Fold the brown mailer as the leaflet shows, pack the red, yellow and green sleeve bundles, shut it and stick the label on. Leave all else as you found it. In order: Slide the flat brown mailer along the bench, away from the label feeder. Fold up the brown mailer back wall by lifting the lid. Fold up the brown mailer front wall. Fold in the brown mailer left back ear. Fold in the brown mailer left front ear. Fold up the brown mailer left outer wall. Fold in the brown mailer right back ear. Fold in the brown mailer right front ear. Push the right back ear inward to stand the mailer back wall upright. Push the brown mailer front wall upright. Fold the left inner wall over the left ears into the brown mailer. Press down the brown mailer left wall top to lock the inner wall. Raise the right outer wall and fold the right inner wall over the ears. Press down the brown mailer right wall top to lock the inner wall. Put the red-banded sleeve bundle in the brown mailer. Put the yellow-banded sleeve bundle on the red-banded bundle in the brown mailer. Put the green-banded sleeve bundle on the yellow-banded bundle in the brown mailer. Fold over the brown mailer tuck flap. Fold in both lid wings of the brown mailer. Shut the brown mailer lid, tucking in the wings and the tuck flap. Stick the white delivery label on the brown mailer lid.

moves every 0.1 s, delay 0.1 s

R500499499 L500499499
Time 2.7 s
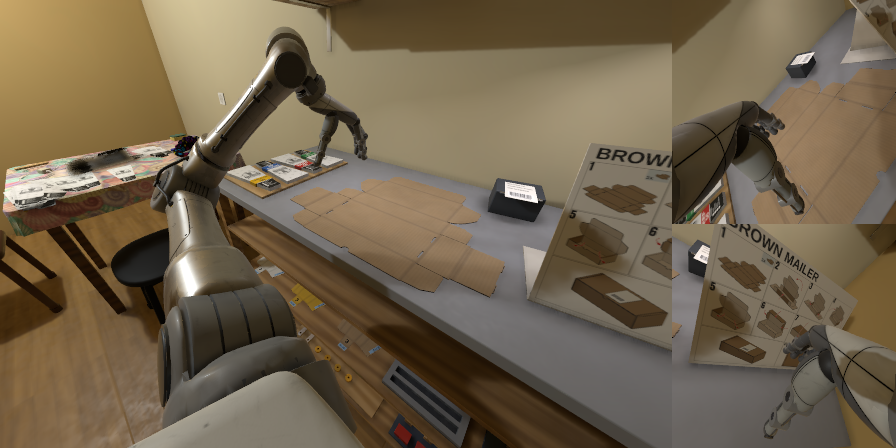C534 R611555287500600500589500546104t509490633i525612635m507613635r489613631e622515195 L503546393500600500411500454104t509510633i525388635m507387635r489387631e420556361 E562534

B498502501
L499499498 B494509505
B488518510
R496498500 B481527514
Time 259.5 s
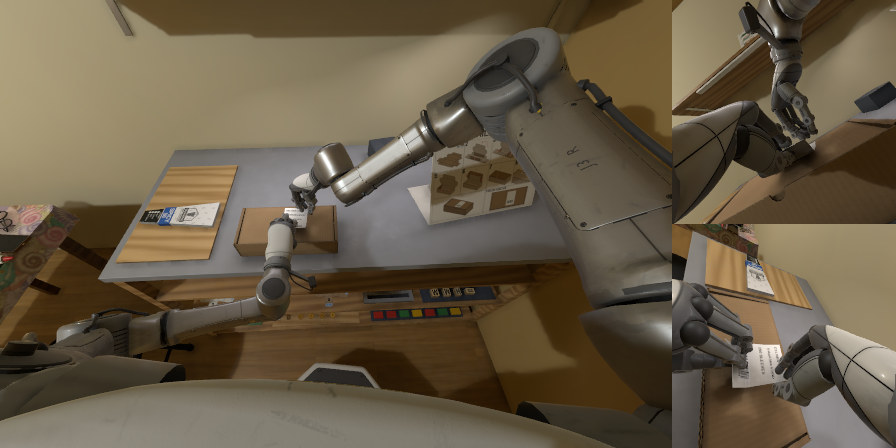C553 R474640372504600494423507563013t516536634i524565636m507565635r489565631e559534330 L466642355499564577504577436000t518455633i526445635m506443634r488450631e385623272 E505553

R486508500500505500500 L502499501t500498500i500501500m500501500r500501500
R497510499 L502498502t500501500i500499500m500499500r500499500
R501510499 L502498503i501499500
R501506499 L501497502t500500499m500499500r500498500
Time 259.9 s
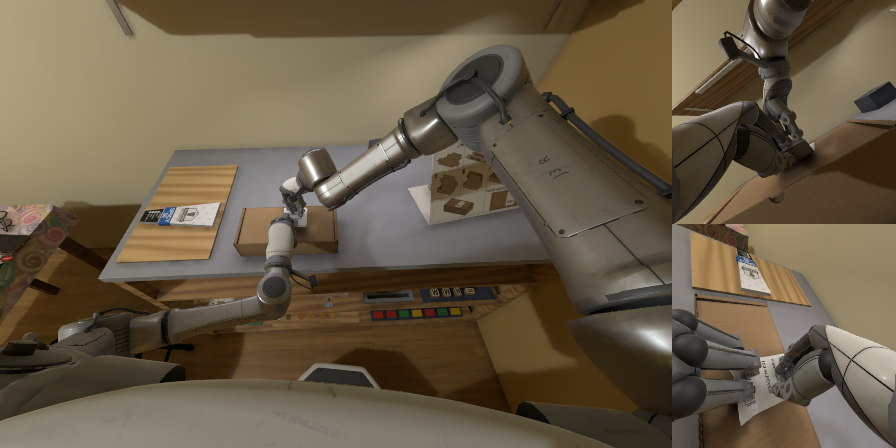C553 R469643372504600492427508568012t516536634i524565636m506565635r489565631e551538330 L466642356499564577504577436000t517457634i526444636m506442635r488449631e386623272 E505553

R501503499i501501500 L500497501t500501500i500499500m500498500r500498500
L500497501t499504500i500496500m500495500r500495500
Rm500502501 L500497501t498509500i501486500m500492500r500492500
Lt498511501i500491500r500486501
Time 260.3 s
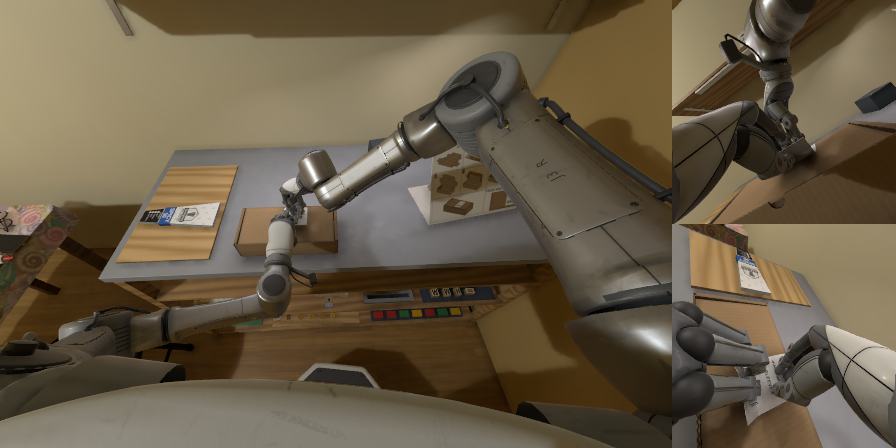C553 R468644372504600493427508568011t516536634i525563635m506563634r489565631e552540331 L466641357499564577504577436003t517459633i526441635m506439634r488445631e386623273 E505553

Ri501503501 Lt498510501i499495500r500491500
Rm500503502 L500499498t499508501m501499501r500493500
Ri501504501 L500499496
Rm500504502 L500500493
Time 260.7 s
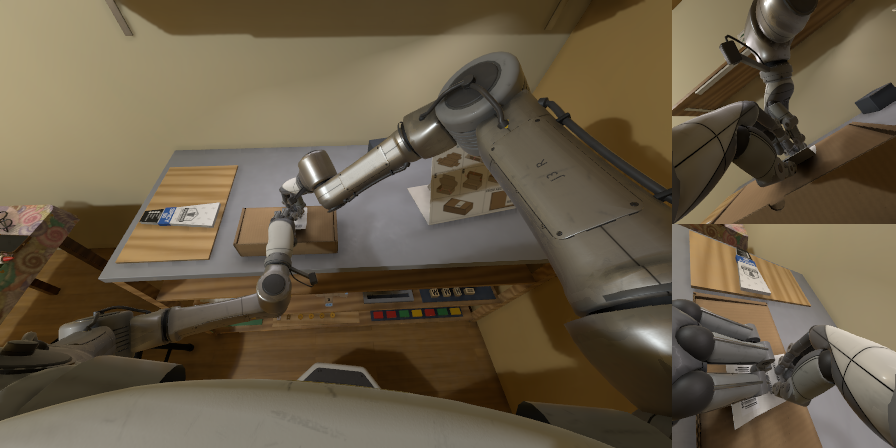C553 R468644372504600493427507568011t516536634i525563635m506563634r489565631e551540331 L466640357499564577505577436020t515469634i525433635m506433635r488434631e386623273 E505553

Ri500504501 L500500492t500501500r501499500
L501499490
Rm501505502 L501498487t500500501
Ri500505502 L502498486t500499501
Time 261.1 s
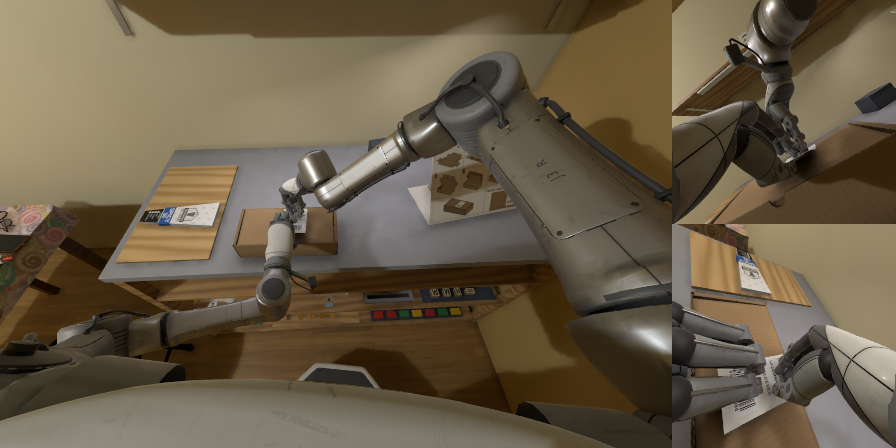C553 R468644372504600493427508568011t516536634i525563635m506563634r489565631e552540330 L466641354499564577505577436020t515469634i525434635m507434635r489433631e386623271 E505553

Rm501506503 L502498485e498500496
L502498484t500499500e498500495
Ri501506502m500506503 L502498483e498501493
Ri501507502 L502498485t500500499
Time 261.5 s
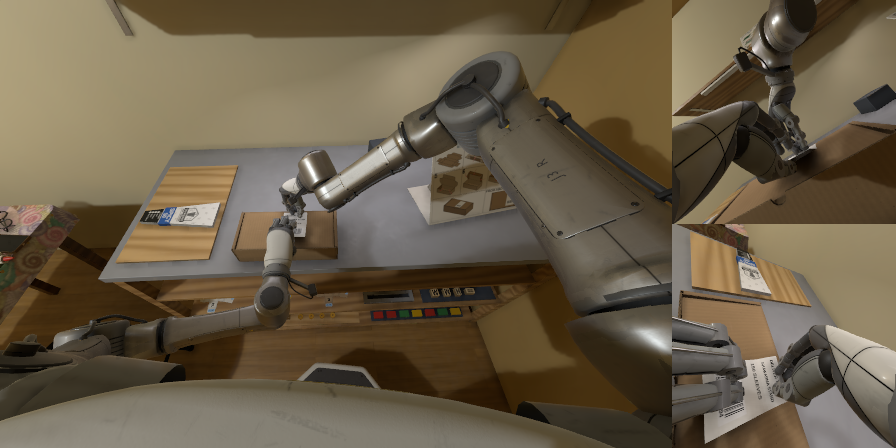C553 R468644372504600493427508568011t516536634i524563635m507564635r489565631e552540330 L466641349499564577504577436017t516467635i525434635m507434635r489433631e385624269 E505553

Lt500499499
Ri501507502m500505502
Lt500499500
Lt500499500
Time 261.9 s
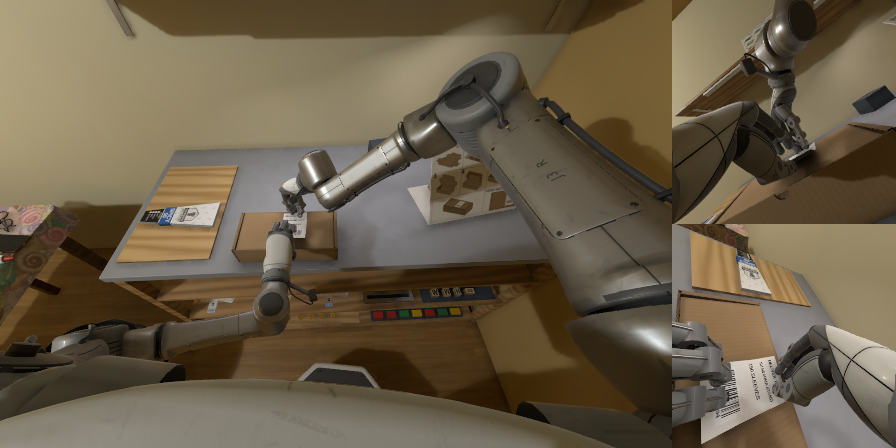C553 R468644372504600493427507568012t516536634i524564635m507565636r489565631e552540331 L467640347499564577504577436017t516466634i525434635m507434635r489433631e384624267 E505553

Ri502507502m499504502
Ri502508502
hold
L501500500
hold
Ri501509502
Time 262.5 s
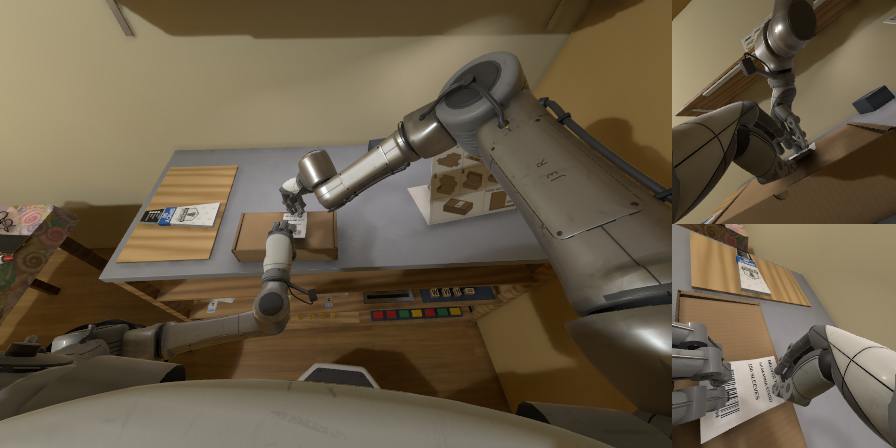C553 R468644372504600493427507568012t516536634i525563635m506565636r489565631e552540331 L467640347499564577504577436016t516466634i525434635m507434635r489433631e385624267 E505553

hold
Rm501503501 L501499499
R501500497
R501496495500501499500
R501495491i501507501
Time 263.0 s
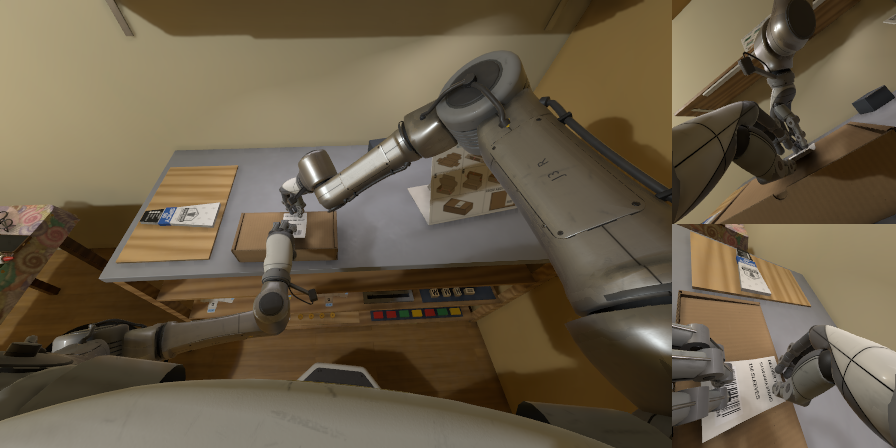C553 R468643372504600493427508568015t516536634i525568636m507568636r489565631e552540331 L467640346499564577504577436016t516466634i525434635m507434635r489433631e385624267 E505553

R501495486500501500500i500501500m500498499
R501498484i499494499m500497499
R501501486i499493499
R501504491
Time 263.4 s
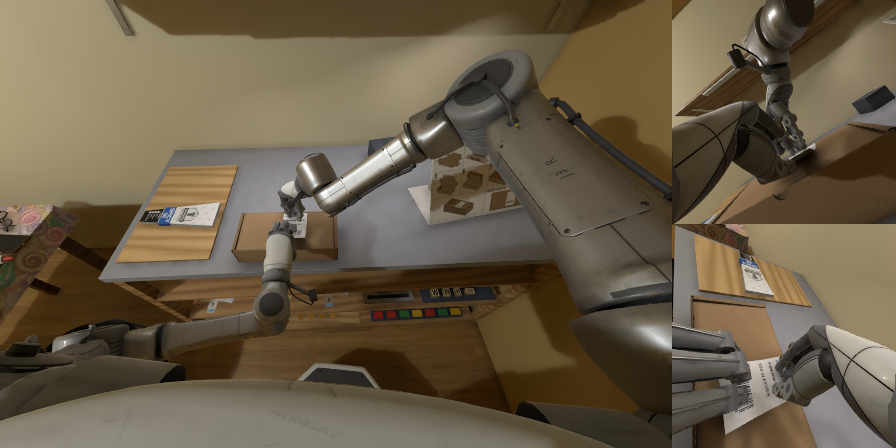C553 R468643366504600493428508569015t516536634i525569637m507566636r489565631e555540331 L467640346499564577504577436016t516466634i525434635m507434635r489433631e385624267 E505553

R500505496
R500506498i500499499
R501506499
R502506498 L501500498
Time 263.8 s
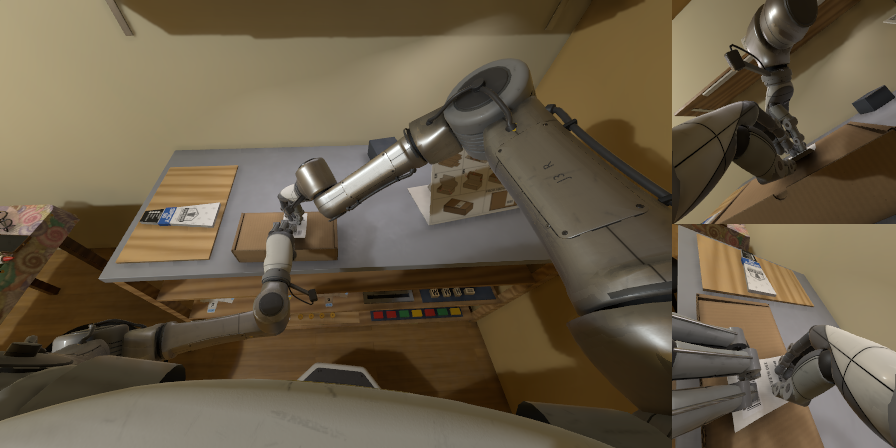C553 R468644365504600493428507569012t516536634i525564635m507564635r489565631e555542331 L467640346499564577504577436016t516466634i525434635m507434635r489433631e385624267 E505553

Rm499502501 L501500496
Ri500501501 L501500494
L501500494
Ri501502501m500503502 L501500493
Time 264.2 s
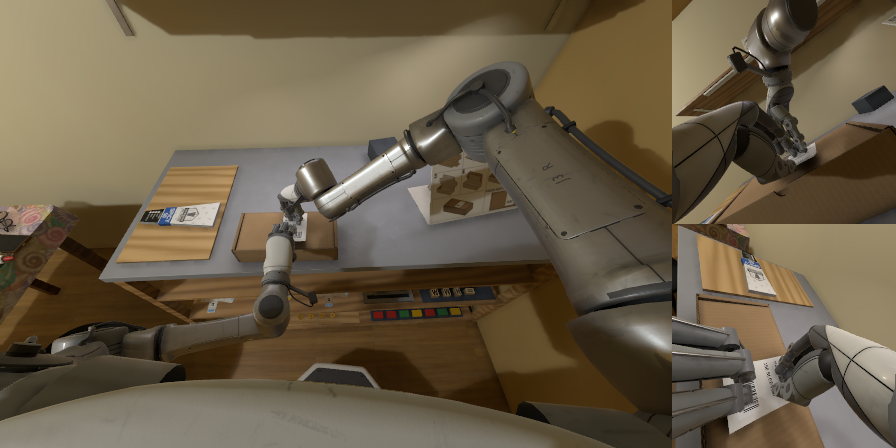C553 R468644366504600494428507569011t516536634i524563635m506563634r489565631e556543331 L467641345499564577504577436016t516466634i525434635m507434635r489433631e385624266 E505553

L501500492
L501499491
Rm500503502 L501499492
Ri500503501m500504502 L501499495
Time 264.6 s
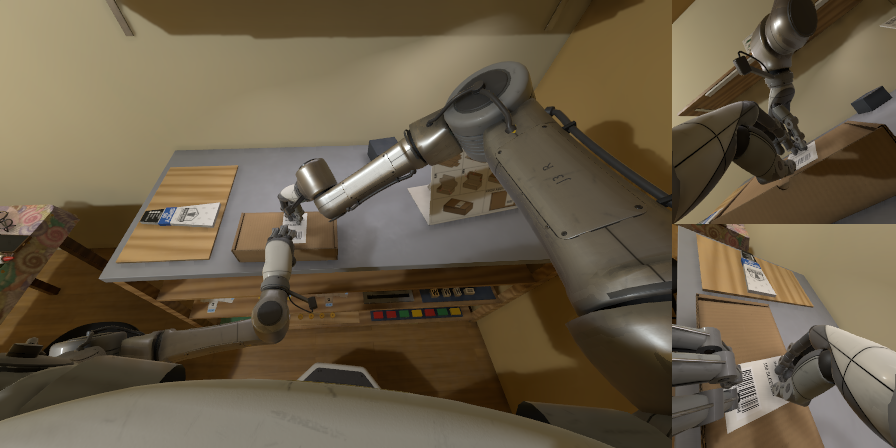C553 R468644366503600494428507569011t516536634i525564635m506563635r489565631e556543331 L467641342499564577504577436016t516466634i525434635m507434635r489433631e384625264 E505553

Rm501504502
L501499499
Ri501503502m501504502
L499499499t500501500i500498500m500498500r500499500
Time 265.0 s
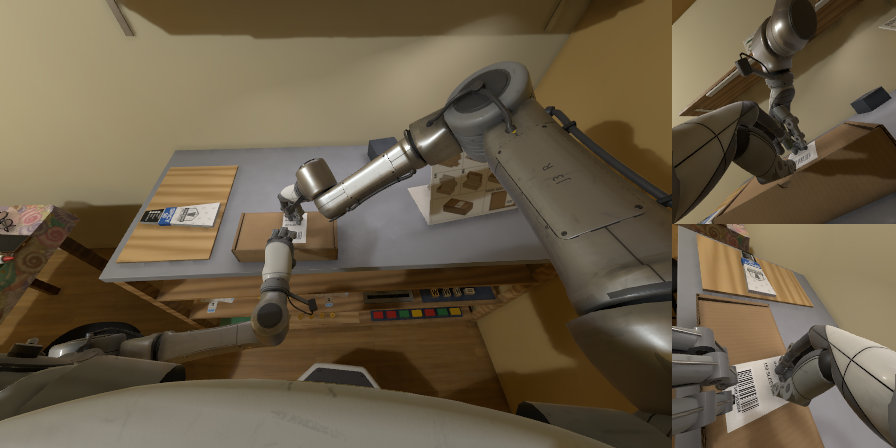C553 R468644366504600494428507569011t516536634i525564635m507564635r489565631e556543331 L467641341499564577504577436016t516466634i525434635m507434635r489433631e384625263 E505553

Rm500505503 L485497498t499504500i500495500m500495500r500496500e485489499
Ri501504501 L468494497e469476495
L454491497e459465489
L448490497e456458487
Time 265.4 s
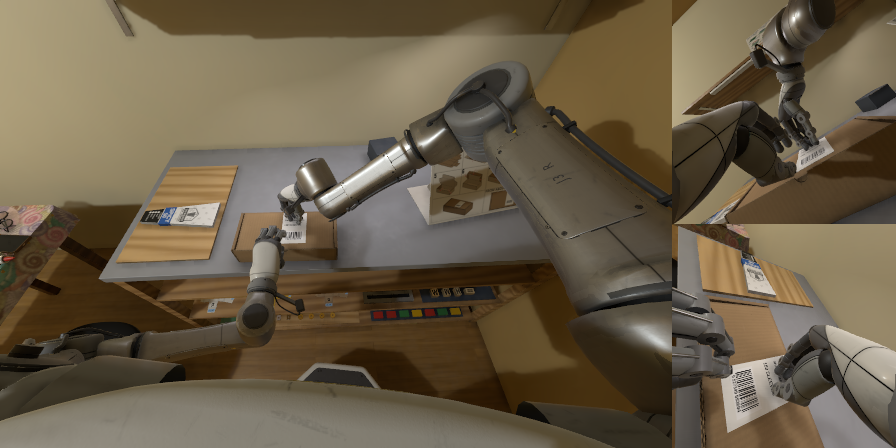C553 R467644366503600494428507569011t516536634i525564636m507564635r489565631e555543331 L457639340499564577504577436024t515469634i525429635m507429635r489429631e378620262 E505553

Rm500505502 L452493503500502500500e459455492
Ri501505501 L459497510500504501500e466456498
L467500517500506502500e475460504
L474503519500506502500e482467507
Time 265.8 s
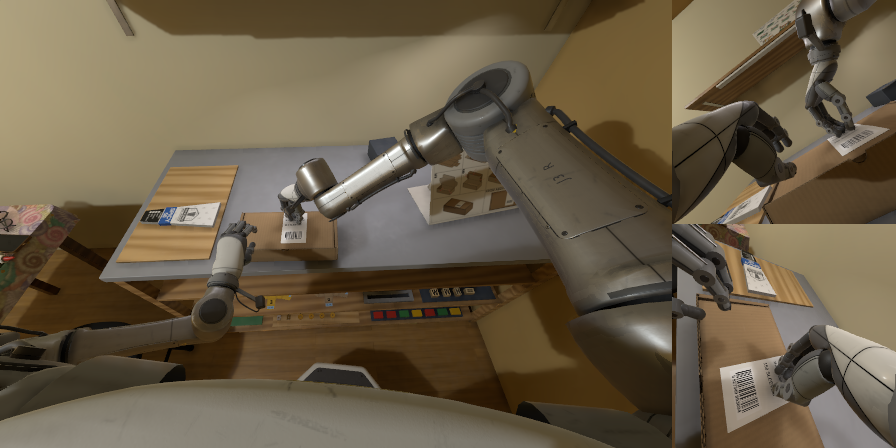C553 R468644366504600494428507569012t516536634i525564635m506564635r489565631e556543331 L438637343502564577501577436025t515470634i525429635m507429636r489429631e361601259 E505553

Rm500505503 L485507513500504502500
Rm500506503 L494509505500502501500
Ri500505502 L499511500
L501512499
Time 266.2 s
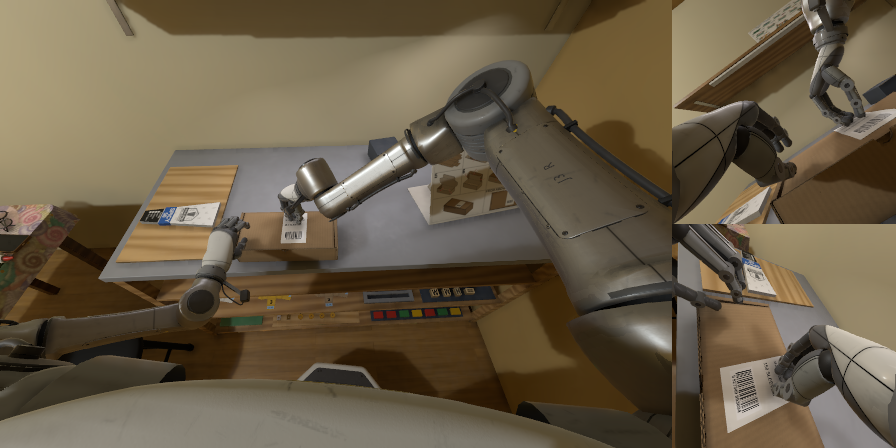C553 R468644366504600494428507569012t516536634i525564635m506564635r489565631e556543331 L432640348506564576496577436025t515470634i525429635m507429636r489429631e356592260 E505553

R507505498i500505502 L502509499
R512504497i501505501e504498500 L501504500
R512505490 Lt499505501
R509505482 Lt499507502
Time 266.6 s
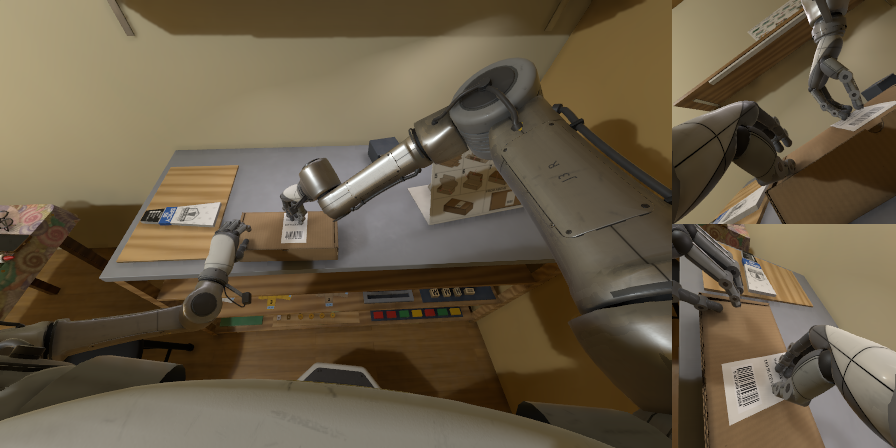C553 R470644365504600494428507569016t516536634i525569637m506568636r489565631e558542331 L433643348506564576496577436020t516465633i525429635m507429636r489429631e357594260 E505553

R505505476i500499500m501500502 Lt499508502
R502505474i500498499m501500501 Lt498509502
R501505473i500497499m501499501 Lt498510502
R502505474 Lt498511502
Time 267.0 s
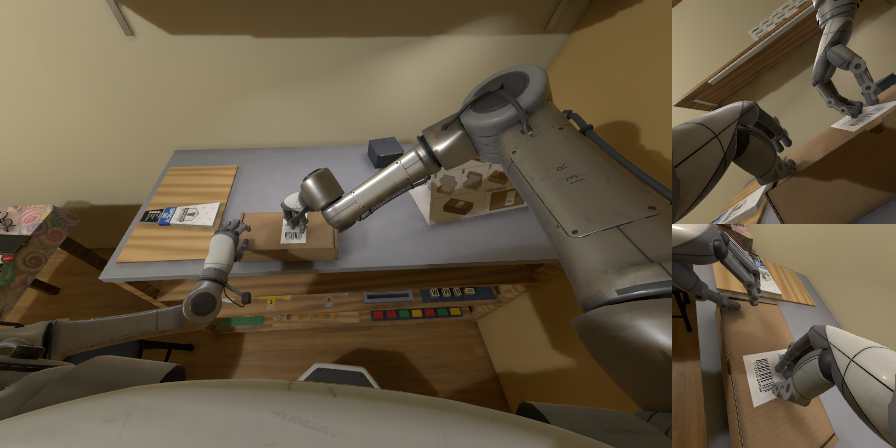C553 R471644356504600494428507569015t516536634i525568636m507566636r489565631e562544331 L432643348506564576496577436020t516465633i525429635m507429636r489429631e357594260 E505553

R502505475i499498500m500501501 Lt498512502
R500504476e498503500 Lt498513502
R493504482i500498500e492503500 Lt498514502
R485503490i500499500e485503500
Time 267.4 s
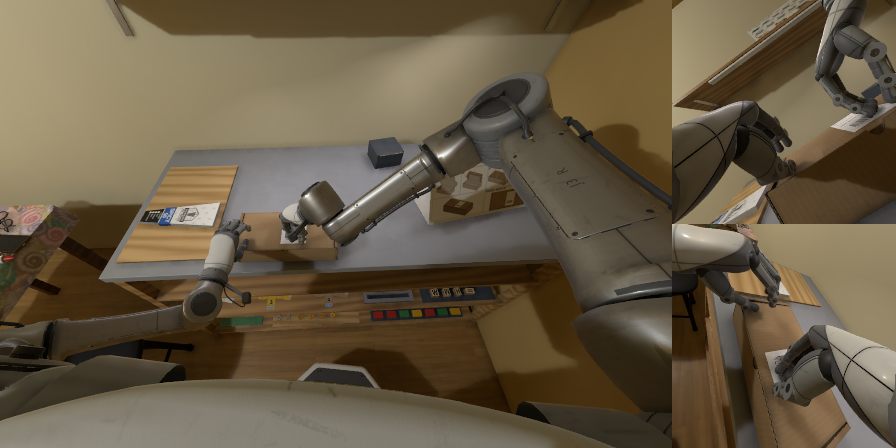C553 R471645347504600494428507569012t516536634i524565636m507564635r489565631e563546331 L432643348506564576496577436021t516466633i525429635m507429636r489429631e357594260 E505553

R482503497e481501500 L501502499t497515502
R484502504e483502500
R490502512i501503501e487501500 Lt497516502
R496501519i501505501m500506503e490497500
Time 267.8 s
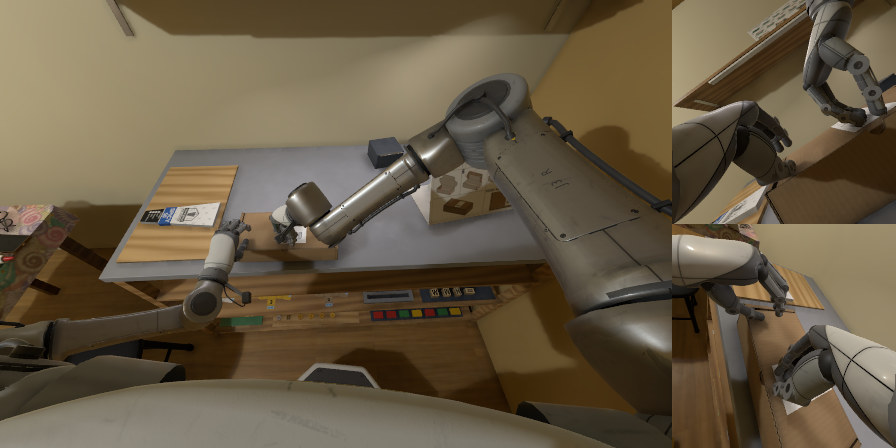C553 R464645347504600493428508569009t516536634i524561634m506562634r489565631e557546331 L432642348506564577496577436021t516466633i525429635m507429636r489429631e357594260 E505553

R500501523i501506501m500507503 Lt497517502
R501502524i501506501m500508503 Lt497518502
R501502524
R501502524i501505502m500509504 Lt497519502
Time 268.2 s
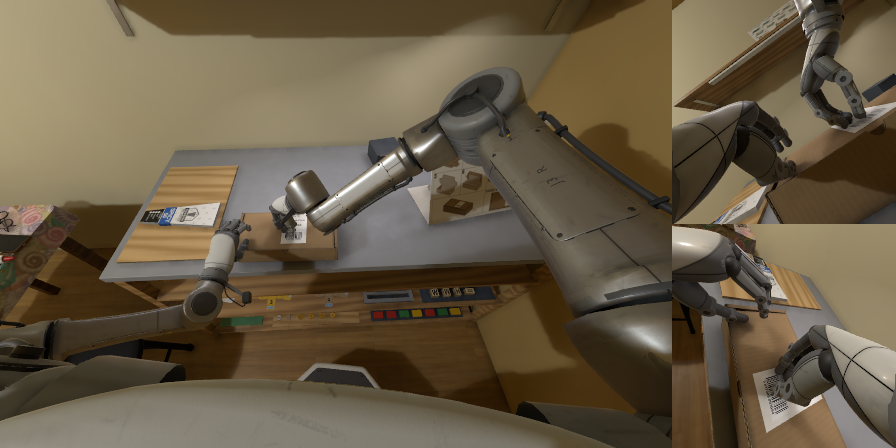C553 R463645358504600493428508569010t516536634i525563634m506562634r489565631e553544331 L432643348506564577496577436022t516467633i525429635m507429636r489429631e357594260 E505553

R501502523
R502501522i500505502m501509504 L501502498t496522502i500498500m500498500r500498500
R503492515i500505502 L500493495t496526502i500495500m500495500r500494500
R505481506t500499500i500506501m501510503r500501500e499479499 L499483491t495531500i500492500m500492500r500491500
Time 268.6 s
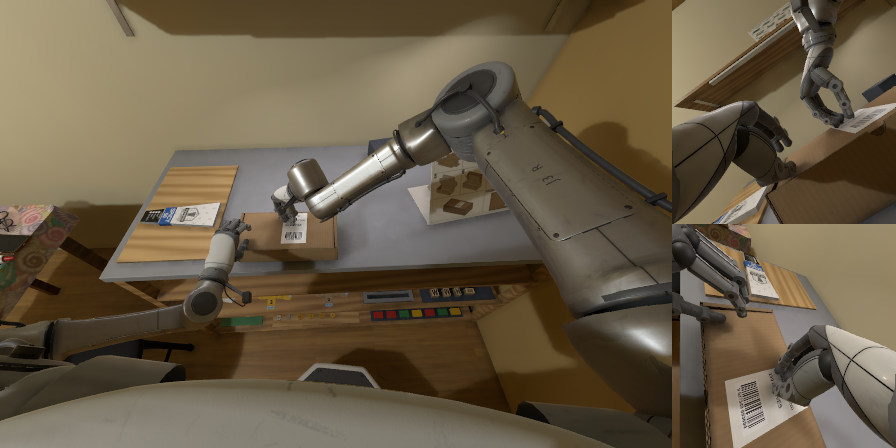C553 R463644366504600493428508569013t516536634i525566636m507565636r489565631e551543331 L432642348506564577496577436025t515469634i525428635m507428636r489428631e357594260 E505553

R514475498502501501500t499496500i500504500m500507500r500505500e516481500 L491479489499501501500t495532498i500490500m500490500r500490500
R526476493503502503500t499492500i500505499m499503498r500508500e537489500 L480478487499502501500t496527496i500489500m500489500r500489500
R539481489505503504500t498490500i500507499m499504498r500510500e553502499 L469479486498503500500t497518496i500491500m500491500r500491500
R549485488506504505500t498489500i500509499m500506498r500511500e563509495 L461481486497503500500t500499500i500494500
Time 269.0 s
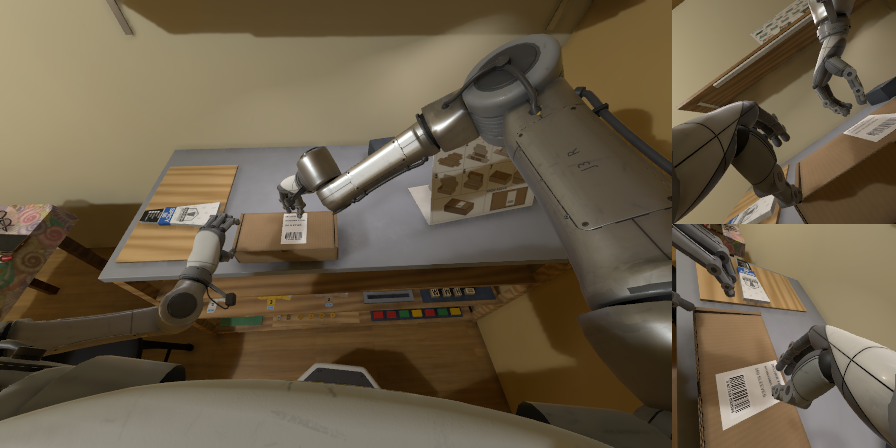C553 R471634365501600496429504571026t515531634i525572636m507574637r489571631e560536330 L427633343507566575494576435073t510504632i525415636m507415636r489415631e352584257 E505553

R553487488506505505500t498489500i500510500m500509499r500511500e567512490 L457482487497503501500t502484502
R554488487506505505500t498489500i500511500m500510500r500511500e566512485 L457483488497503501500t503482503
R553488487507504505500t498490500i500509500m500509500r500509500e564512480 L462485489497503501500t502486501
R553487487507504506500r500506500e562510475 L470488491497502500500
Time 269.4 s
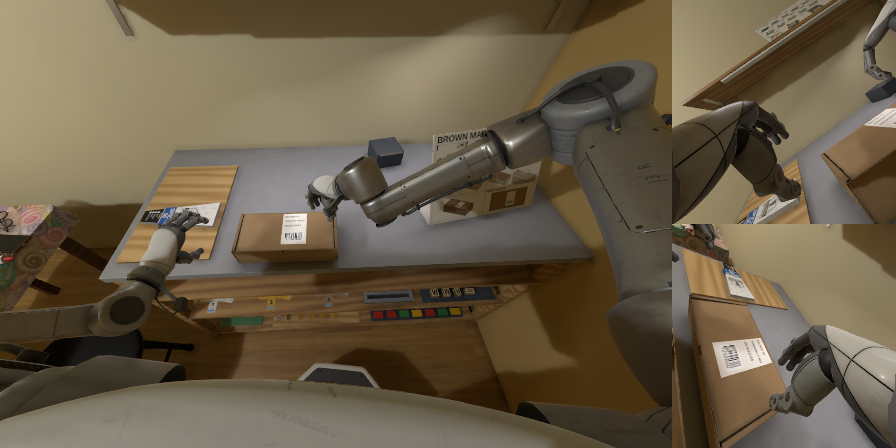C553 R492629360494600507435491575051t513518634i525585636m506585635r489585631e588541326 L408627338510569571490572431064t512492634i525411636m507412636r489411631e345557253 E505553

R554488487506504505500 L484493494
R553488488506505505500
R546491489505504505500 L500500499
R536492491504503504500
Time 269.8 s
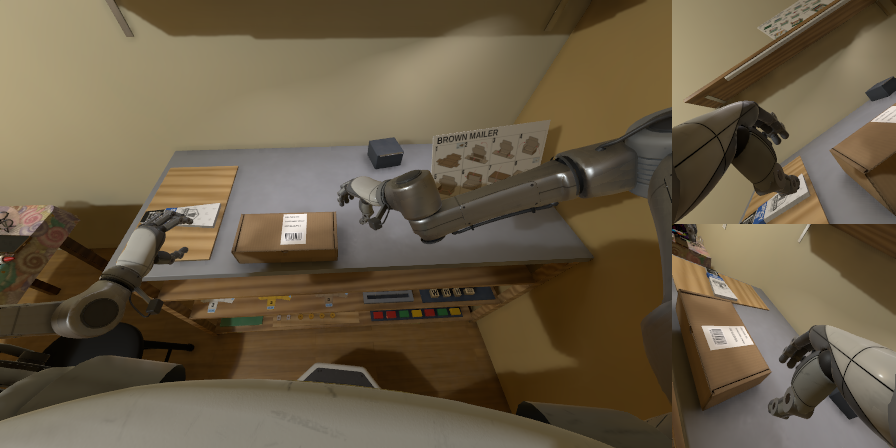C553 R514624355487598518441478578059t512513634i525588635m506589635r489589631e614546313 L402625336512571570490571430060t512487634i525411636m507412636r489411631e344544253 E505553

R521495494e519500484
R508499497501501500500e504497497
Re499499501
hold
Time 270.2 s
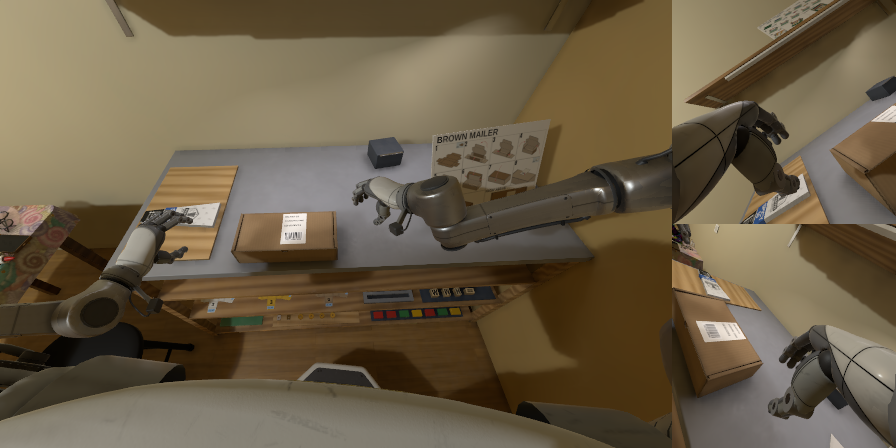C553 R521622354485597521443474578059t512513634i525588635m506589635r489589631e623547305 L401625336511571570490571430060t512487634i525411636m507412636r489411631e344544253 E505553

hold
hold
hold
hold
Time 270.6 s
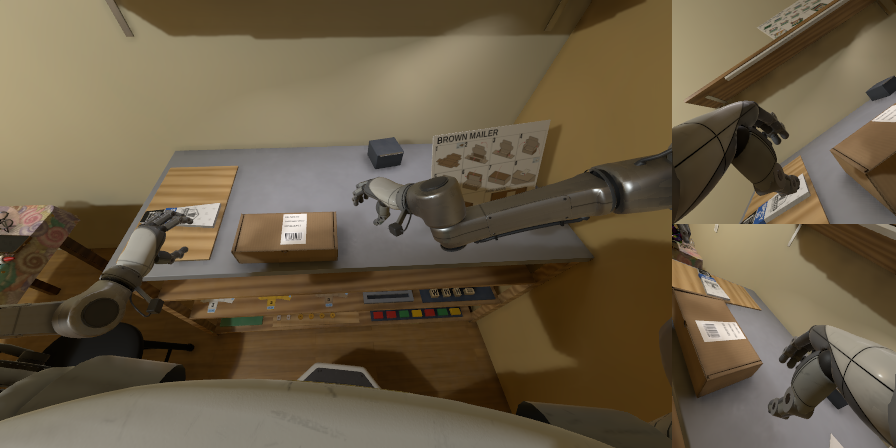C553 R521622354485597521443474578059t512513634i525588635m506589635r489589631e623547305 L401625336511571570490571430060t512487634i525411636m507412636r489411631e344544253 E505553

hold
hold
hold
hold
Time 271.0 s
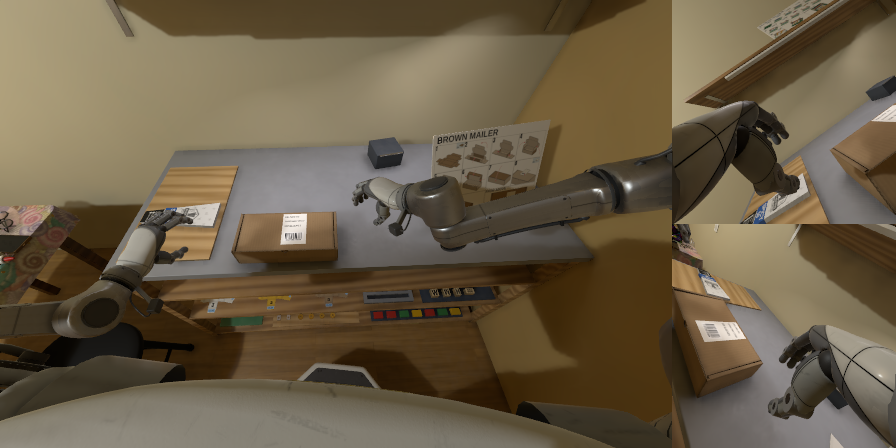C553 R521622354485597521443474578059t512513634i525588635m506589635r489589631e623547305 L401625336511571570490571430060t512487634i525411636m507412636r489411631e344544253 E505553

hold
hold
hold
hold
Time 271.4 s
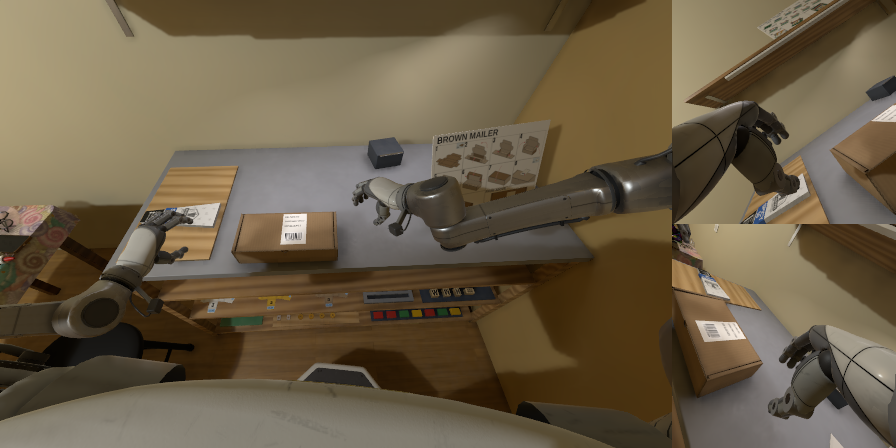C553 R521622354485597521443474578059t512513634i525588635m506589635r489589631e623547305 L401625336511571570490571430060t512487634i525411636m507412636r489411631e344544253 E505553

done
